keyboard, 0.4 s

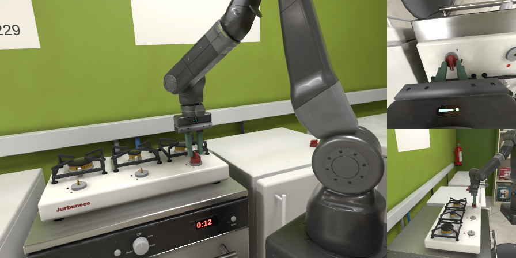R -12 252 771, 0 100 1, -93 1 -36, 23. Base. Camera 1215, -1 23 97, 100 7 0

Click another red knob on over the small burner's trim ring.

> d62 r28 w34 q4 z10
